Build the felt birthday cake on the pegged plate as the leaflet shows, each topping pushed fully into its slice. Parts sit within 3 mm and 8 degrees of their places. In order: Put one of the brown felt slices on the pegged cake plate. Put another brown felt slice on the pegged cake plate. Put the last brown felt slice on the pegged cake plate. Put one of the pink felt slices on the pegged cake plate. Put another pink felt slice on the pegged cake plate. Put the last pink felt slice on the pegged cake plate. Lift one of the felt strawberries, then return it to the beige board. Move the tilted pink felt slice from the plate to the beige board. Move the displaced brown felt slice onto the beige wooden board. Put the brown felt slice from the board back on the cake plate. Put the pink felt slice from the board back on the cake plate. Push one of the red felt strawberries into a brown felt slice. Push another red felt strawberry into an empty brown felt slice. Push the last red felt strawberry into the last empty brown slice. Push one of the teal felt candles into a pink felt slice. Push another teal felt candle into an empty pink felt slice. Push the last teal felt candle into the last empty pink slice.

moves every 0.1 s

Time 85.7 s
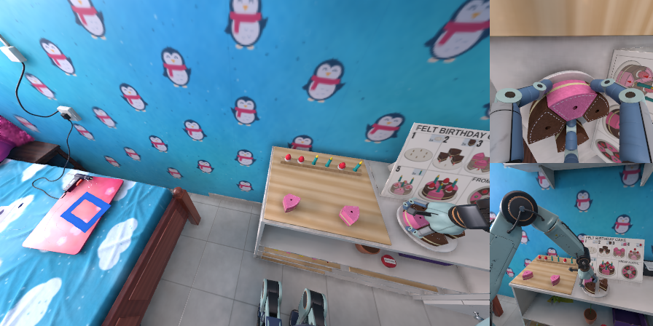C550 R646644300515594531567467567067t500459646i536521646m464521646e582524251

hold
Rt500498500
R500496500
R500485500t500497500
R496475500500498499500t500496500i504502500m496502500
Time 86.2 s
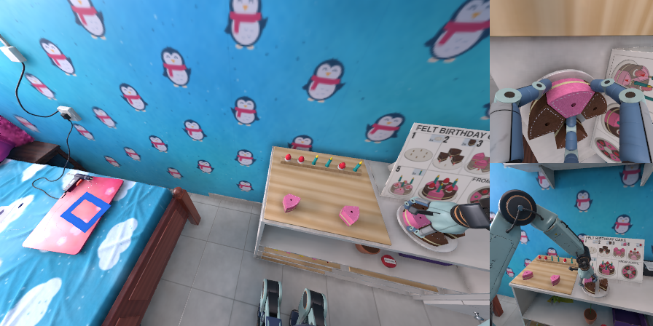C550 R646641300515594531567467567068t500457647i536521646m464521646e580523250

R486471501499495499500t500497500
R473474503498491499500
R461486504498486498500
R454496504498483498500
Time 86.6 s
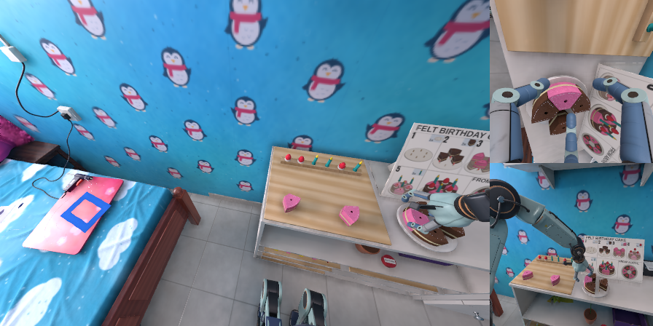C550 R635631301513594531556467576076t500454647i539523646m460522646e570517245

R452501504497482498500
R452501505498482498500
R451501505498481499500
R451500504498481499500
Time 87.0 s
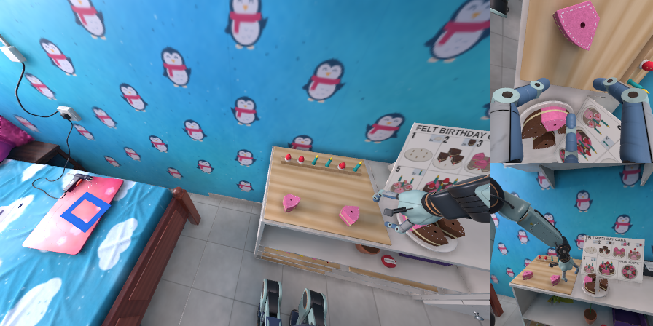C550 R614632303508595531532468589076t500454647i540523646m460523646e560513242

R454500504499483498500
R457500504499484498500
R467500503499487499500
R480500503500492500500
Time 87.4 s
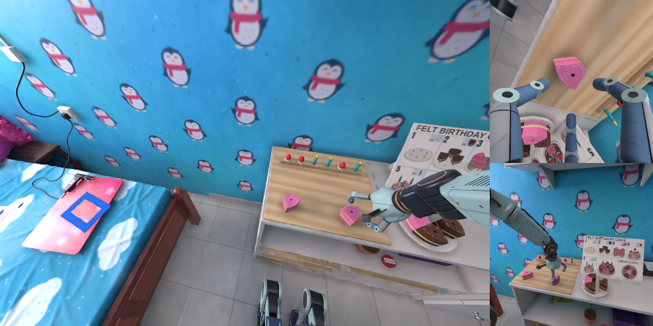C550 R596632305504595531509469595076t500454647i540523646m460523646e554511237

R491500501
hold
hold
hold
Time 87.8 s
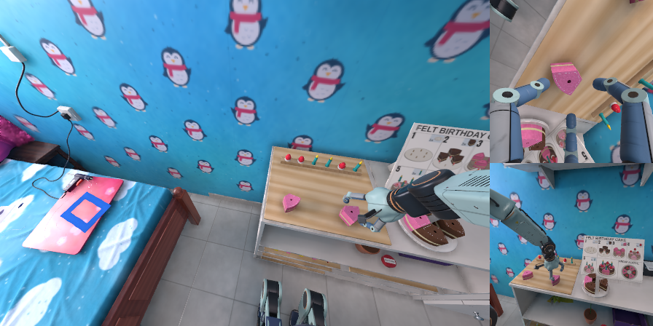C550 R593632305503595531507469595076t500454647i540523646m460523646e553511237

hold
R500508501
R500517501
R500522500
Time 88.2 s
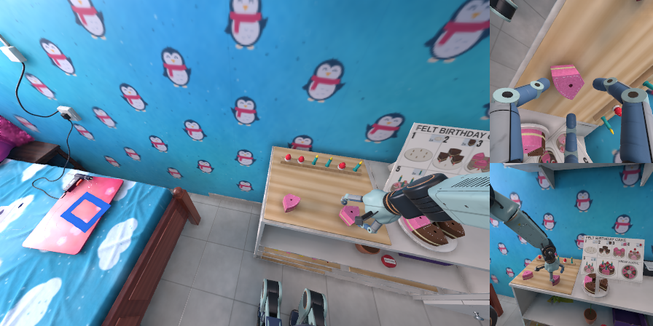C550 R593636305503595531507469595076t500454647i540523646m460523646e555512239

R500522500t500501500i499500500m501500500
R500518500t500504500i495497500m505498500
R500512500i497498500m503498500
R500509500i496498500m504498500
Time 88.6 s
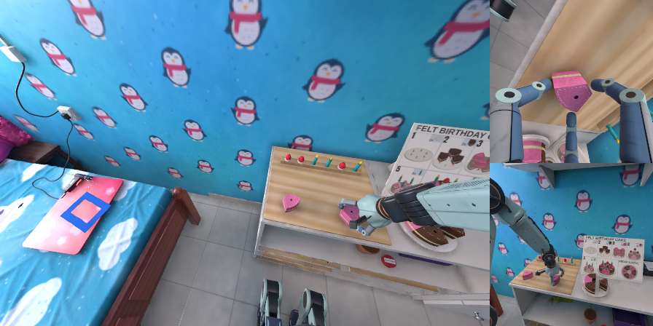C550 R593643305503595531507469595069t500457647i537521646m463521646e559514245

R500508500i500500501m500500501
R500505500
hold
hold
Rt500505500i495497500m505497500
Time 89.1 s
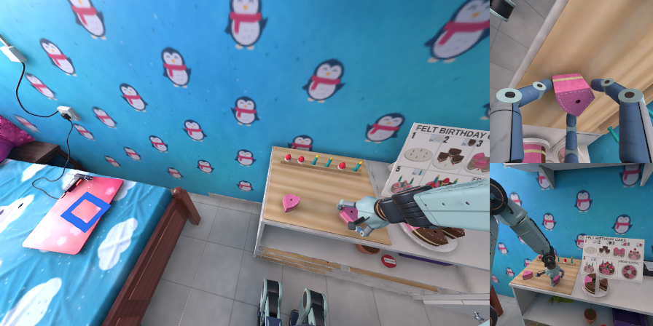C550 R593645305503595531507469595069t500458647i537521647m463521647e560515246

hold
Rt500505500i495497500m505497500
Rt500502500i495497500m505497500
Rt500502500i496498499m504498499
Rt500504499i495497498m504498498
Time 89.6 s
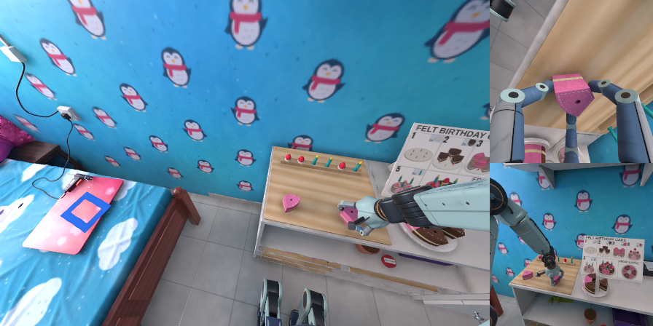C550 R593645305503595531507469595059t500462647i533519647m468518647e560515246

hold
hold
hold
R500488500
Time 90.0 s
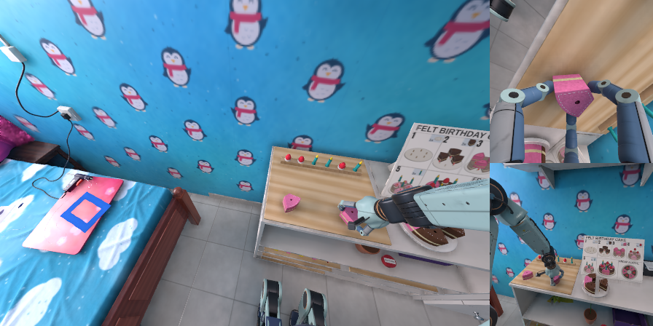C550 R593645305503595531507469595057t500463646i532518646m468518646e560515246

R501475500
R504463498
R510458496499502500500
R525467492499507500500
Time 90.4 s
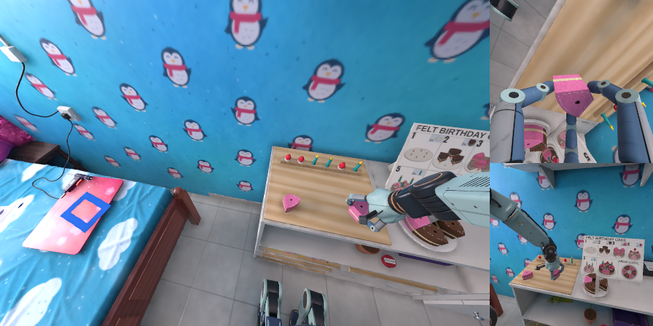C550 R595630305503595531508469595057t500463646i531518646m469518646e554511237

R540482488499511500500
R548492486499512501500m503498500
R550498485499513500500i498498500
R549500486499513500500
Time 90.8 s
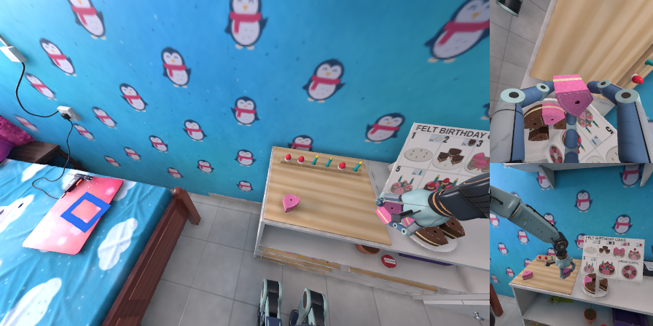C550 R615625298507596529525470592056t500464646i531518646m469518646e557511237

R549501486499513499500
R550501485499514499500i497498499
R550500485500514499500
R549500485500513499500
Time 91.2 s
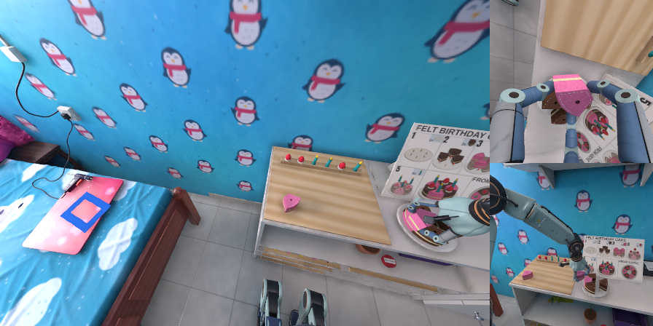C550 R636626292513596526543471586056t500464646i531517646m469517646e567514241

R550501485500513499500m502498500
R549502485500513499500
R546503486500513499500i498499500
R536505489501510498500m502499499
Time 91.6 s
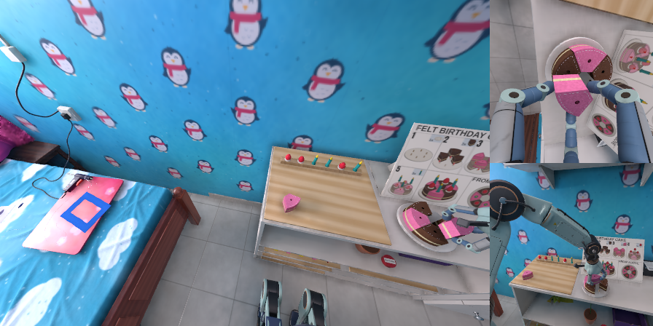C550 R658626285518596523559471576055t500464646i531517646m469517647e578519243

R524506493501506498500
R511504497500503499500t500504499i496497499m503498499
R503502499
hold
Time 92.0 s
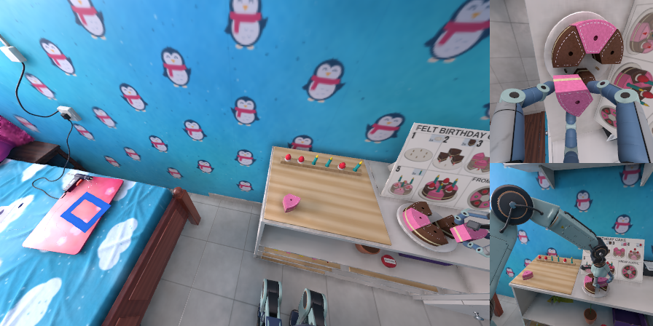C550 R664628283520595522563470572054t500465646i530517646m470517646e583521244

hold
hold
Ri497498500
hold
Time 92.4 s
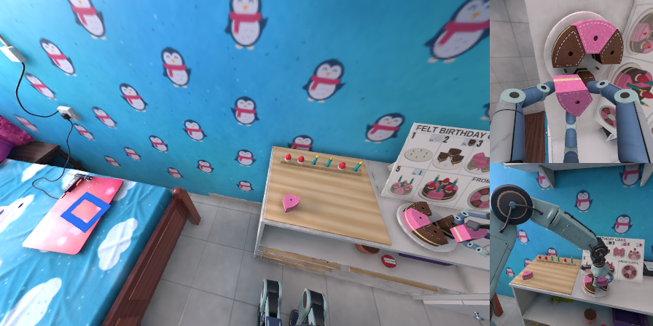C550 R664628283520595522563470572054t500465646i530517646m470516646e582521244

hold
R500505500500501500500
R499511500
R499514500
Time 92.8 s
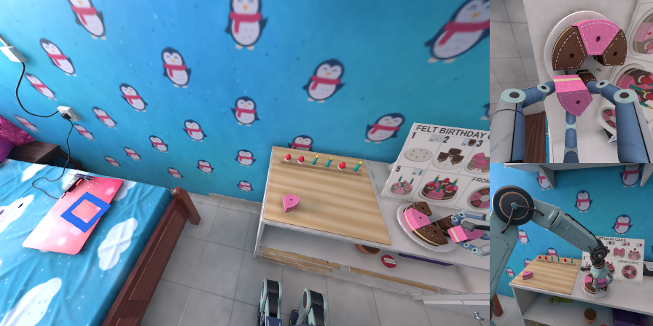C550 R664631283521595522563470571053t500465646i530517647m470516646e583522244

R499514500
R499512502
R499510503
R500509502
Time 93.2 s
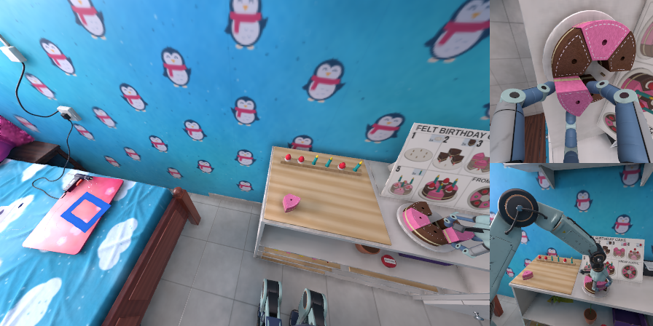C550 R664636284521595522563470571053t500465646i530517647m470516646e585523246

R500508501i497497499m503500500
R500508501
R499508501
R500507500
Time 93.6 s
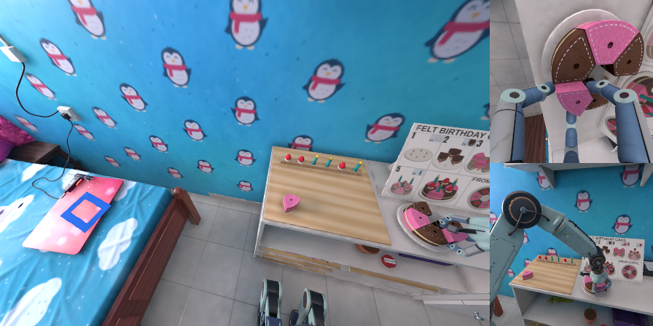C550 R664640284521595522563470571053t500465646i530517647m471517647e587525247

R500507500
hold
R500502500
hold
hold
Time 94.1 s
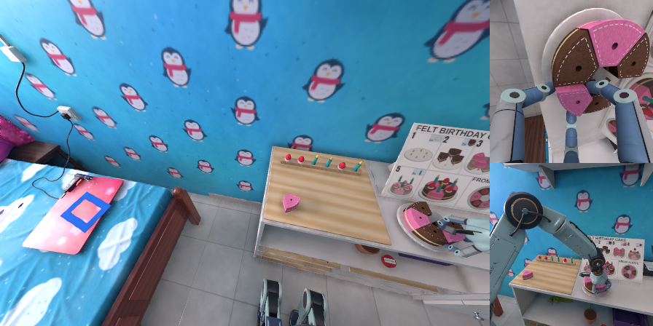C550 R664641284521595522563470571052t500465646i530516646m471517646e588525247

hold
R500505500m502498499
R500509500t500502500i498499500m501499500
R500507500t500501500i499500500
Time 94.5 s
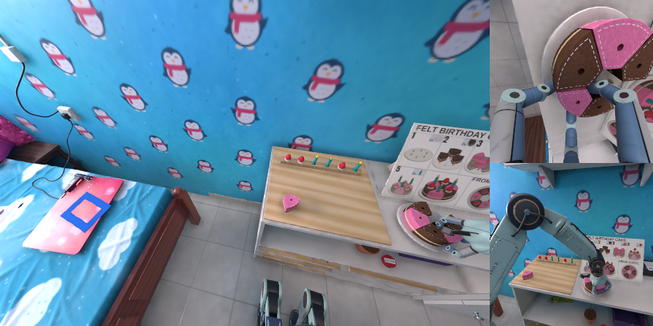C550 R664643284521595522563470571052t500465646i530516646m471516646e589526248

Rt500499500i501501500m499501500
Rt500497500i503502500m497502500
Rt500494500i505502500m495503500
Rt500493500i506503500m494504500
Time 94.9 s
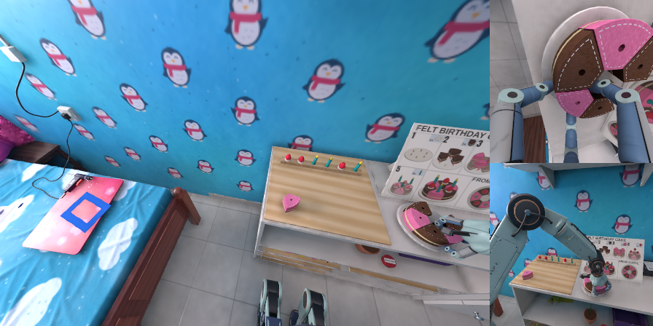C550 R664644284521595522563470571058t500462646i532518647m468518647e589526248

Rt500496500i505503500
Ri503502500
hold
hold
R500488500
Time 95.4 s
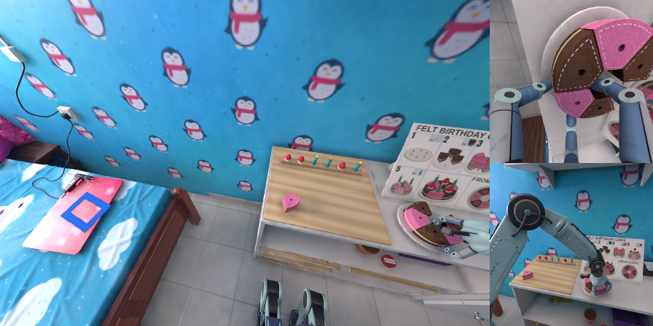C550 R664644284521595522563470571068t500458646i537520647m464521647e589526248

R499474501t500496501i503502500m497502500
R493462502
R484459504499499499500m497502500
R468472508498498498500
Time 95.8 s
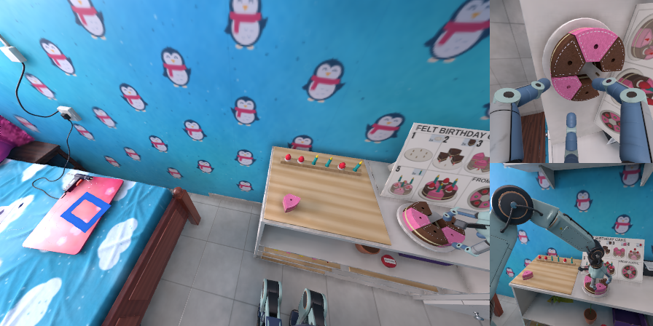C550 R662632285521595522563470571073t500455647i539522647m462522646e580520244

R454490512498498498500
R448500514498498499500
R448503514498497499500
R447504514498497498500
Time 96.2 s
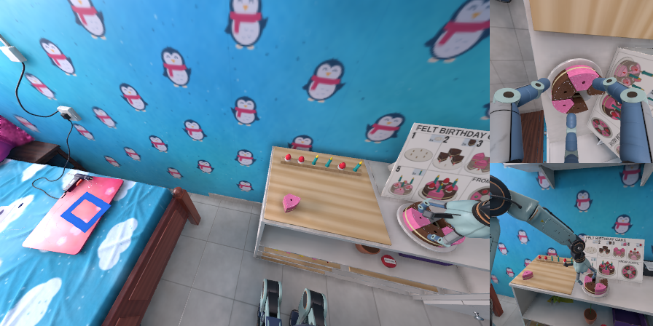C550 R639627291524595520559470575075t500455647i539522647m461523646e566514242

R447503514498498498500
R447503514498498499500
R448503514498497499500
R447503514498497499500
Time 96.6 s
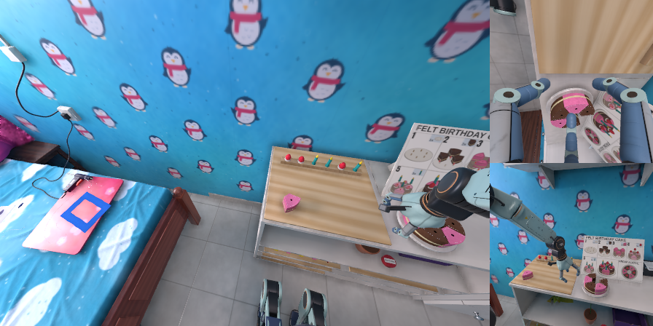C550 R616629297526595517555470578075t500455647i539522647m461523646e555511238

R447503514498498499500
R447503514498498499500
R447503514498497499500
R448503514499497499500
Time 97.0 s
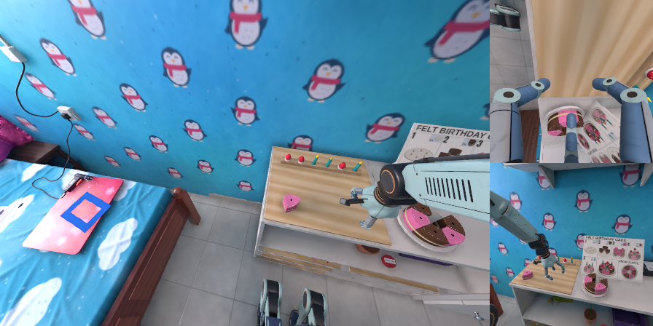C550 R593630303529595515551471581075t500455647i539522647m461523646e551510235

R447504514498498499500
R447504514498498499500
R446503515498498499500
R447503514498498499500
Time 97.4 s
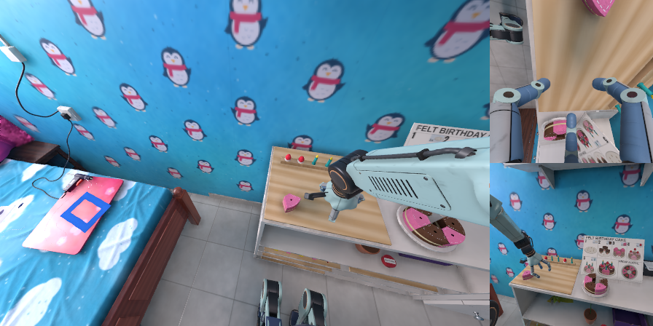C550 R570631310531594514547472584075t500455647i539522647m461523646e549511238

R447504514498497499500
R448504514498497499500
R450503514498498499500
R461503511498498499500
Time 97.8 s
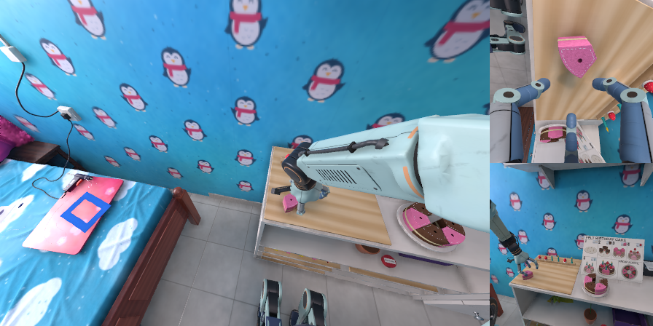C550 R547632316534593512543473586075t500455647i539522647m461523646e544514247

R473502507
R486501503
hold
hold
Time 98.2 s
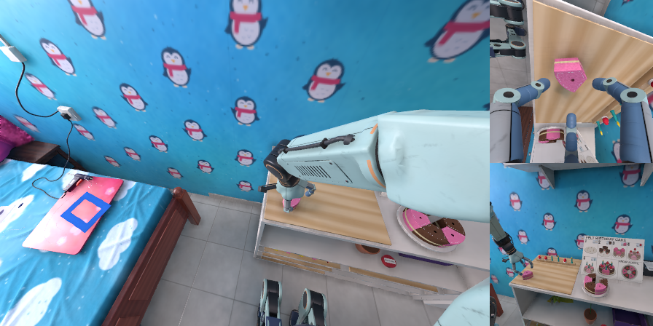C550 R540633318534593512542474587075t500455647i539522647m461523646e542515250

R501500500499500500500
hold
hold
R500508501
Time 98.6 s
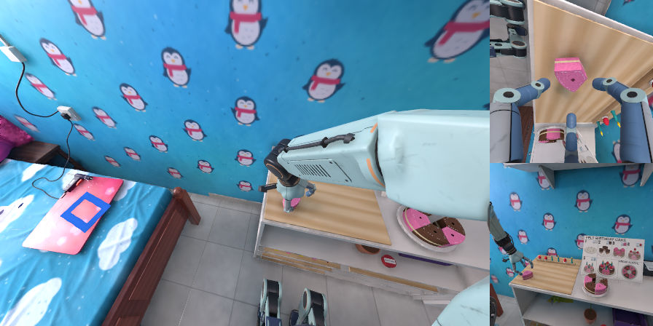C550 R540633318534593511542474587075t500455647i539522647m461523646e542515251

R501517501
R501522500
R500522500t500501500i499500500m501499500
R500518500t500504499i495498499m505497499
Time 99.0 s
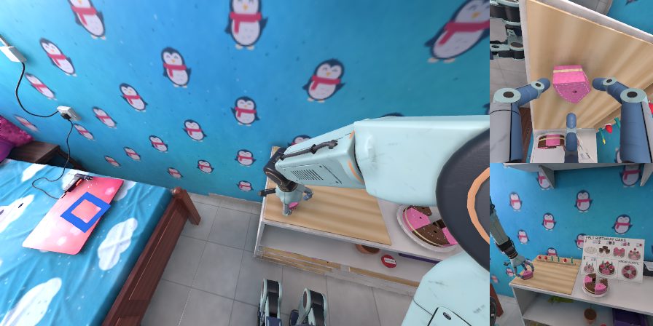C550 R540641318534593511542475587075t500455647i539522647m461523646e540518256

R500513500i497499500m503498500
R500509500501499501500t500504500i496498500m504498500
R500508500t500500501i500500501m500500501
R500505500500500500500
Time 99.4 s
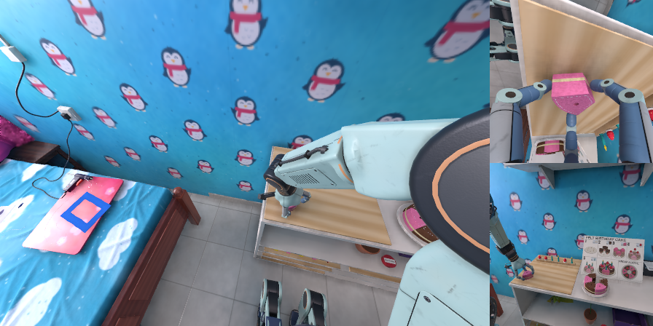C550 R540646318533593512541474587066t500459647i535521646m464521646e540520259

Rt500499500i501500500
hold
Rt500506500i495497500m505497500
hold
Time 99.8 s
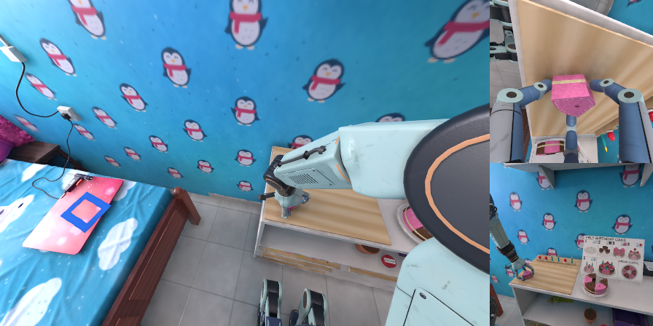C550 R540646318534593512541474587066t500459647i535520647m464521647e540520260

Rt500506500m505497500
Rt500501500i499500500m505497500
Rt500504499i495497499m505497499
hold
hold
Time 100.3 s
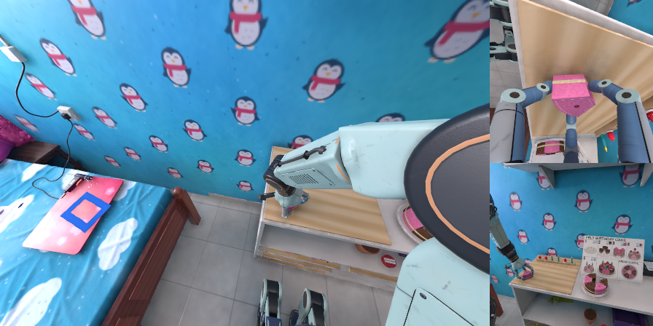C550 R540646318534593512541474587058t500464647i533519647m469518647e540520259

Rm503499499
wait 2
R502489500500499500500
R507479499499497501500
R521477498498492502500
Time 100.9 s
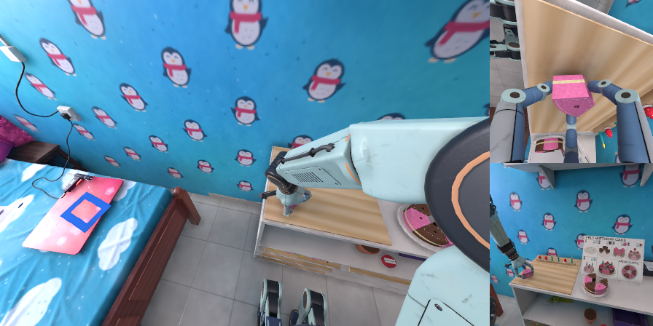C550 R542642318533594512539475588057t500464647i532518647m469518647e541518256

R537479498497486502500
R544480497497483502500
R545480497497483502500
R545481497496483502500
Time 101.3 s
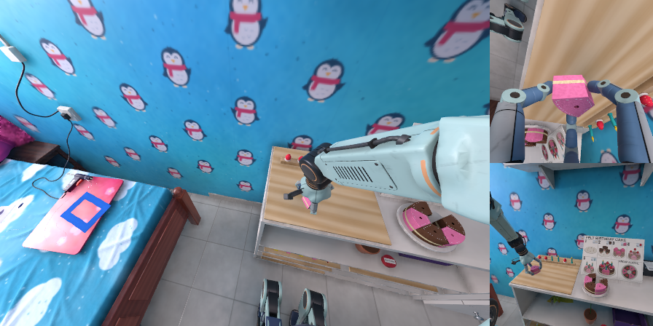C550 R559633317526595515519480596056t500464647i531518647m469518647e548513245

R544484497497482502500
R544487497498482502500i497498499
R544491497498482502500
R544495498498481501500
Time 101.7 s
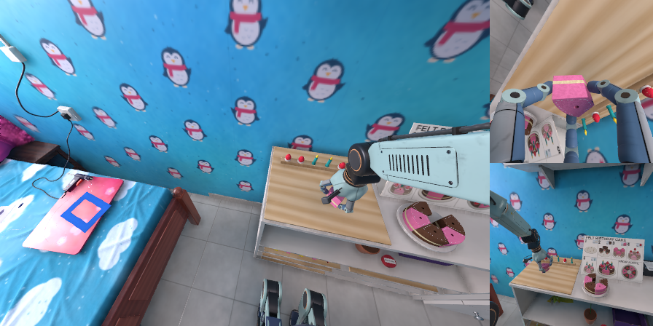C550 R578627315517597517494484599056t500464647i531518647m469518647e551511239

R545498498498481501500
R545499497499482501500
R544500497500482501500
R544500497500481501500
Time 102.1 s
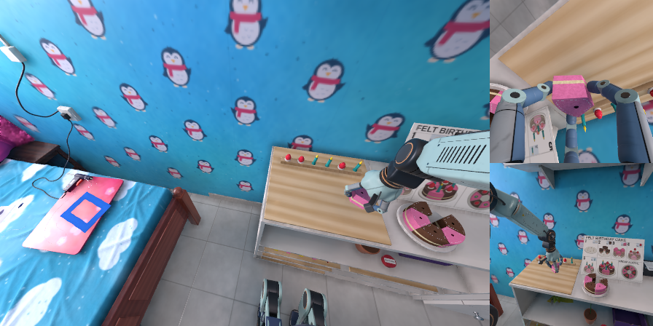C550 R598627314509598520468484593055t500464647i531518646m469518647e556513242

R544500497500481501500
R544500497500482500500
R544500497501482500500m502498499
R545500497501482501500
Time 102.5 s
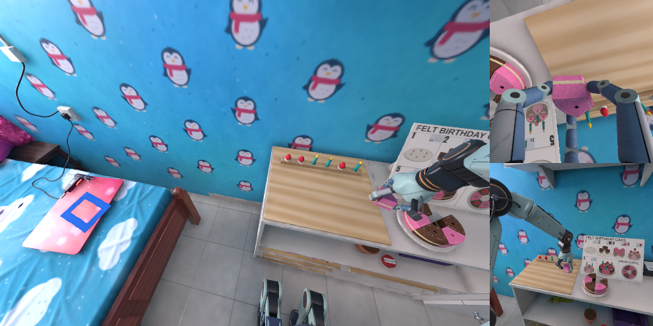C550 R617627312501598522444483581055t500465647i531518646m469518646e565516247

R544500498502482501500
R544501498502482500500
R544501497502482500500
R544500497503482500500i498498499
